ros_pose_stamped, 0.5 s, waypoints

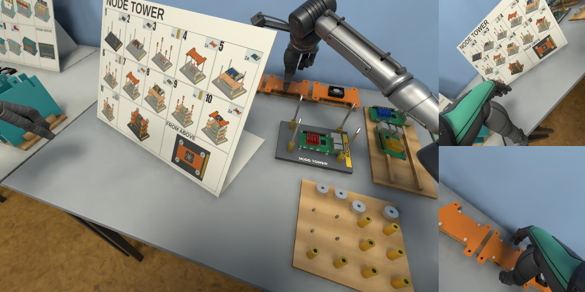R 753 -138 57, 2 -2 -100, 97 -26 3, 68, tips 15 5 124, 24 88 126, 6 88 125, -10 40 66, -21 40 59. L 383 371 123, 0 0 -100, -88 48 1, 96, tips 15 12 123, 21 -106 124, 4 -106 125, -13 -107 122, -28 -104 102. Base. Head 5 34. Camera 197 8 381, 66 7 -75, 8 -100 -2
right_pose: {position: {x: 0.7535, y: -0.1378, z: 0.0569}, orientation: {x: 0.793, y: 0.610, z: 0.005, w: 0.014}}
right_gripper: {position: 0.0677}
right_thumb: {thumb_x: 0.0149, thumb_y: 0.0054, thumb_z: 0.1241}
right_index: {index_x: 0.0236, index_y: 0.0879, index_z: 0.1257}
right_middle: {middle_x: 0.0061, middle_y: 0.0882, middle_z: 0.1250}
right_ring: {ring_x: -0.0102, ring_y: 0.0399, ring_z: 0.0661}
right_little: {little_x: -0.0212, little_y: 0.0395, little_z: 0.0593}
left_pose: {position: {x: 0.3833, y: 0.3715, z: 0.1229}, orientation: {x: 0.512, y: -0.859, z: -0.002, w: 0.001}}
left_gripper: {position: 0.0960}
left_thumb: {thumb_x: 0.0151, thumb_y: 0.0120, thumb_z: 0.1231}
left_index: {index_x: 0.0211, index_y: -0.1057, index_z: 0.1242}
left_middle: {middle_x: 0.0040, middle_y: -0.1062, middle_z: 0.1253}
left_ring: {ring_x: -0.0125, ring_y: -0.1069, ring_z: 0.1215}
left_little: {little_x: -0.0281, little_y: -0.1044, little_z: 0.1022}
base: {forward: 0.0000, left: 0.0000, turn_left: 0.000}
head: {pan: 0.085, tilt: 0.595}

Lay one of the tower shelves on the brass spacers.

right_pose: {position: {x: 0.7567, y: -0.1375, z: 0.0479}, orientation: {x: 0.796, y: 0.605, z: 0.007, w: 0.016}}
right_gripper: {position: 0.0678}
right_thumb: {thumb_x: 0.0149, thumb_y: 0.0057, thumb_z: 0.1246}
right_index: {index_x: 0.0235, index_y: 0.0877, index_z: 0.1256}
right_middle: {middle_x: 0.0060, middle_y: 0.0882, middle_z: 0.1254}
right_ring: {ring_x: -0.0103, ring_y: 0.0406, ring_z: 0.0655}
right_little: {little_x: -0.0214, little_y: 0.0395, little_z: 0.0587}
left_pose: {position: {x: 0.3833, y: 0.3714, z: 0.1228}, orientation: {x: 0.512, y: -0.859, z: -0.002, w: 0.001}}
base: {forward: 0.0002, left: 0.0000, turn_left: 0.000}
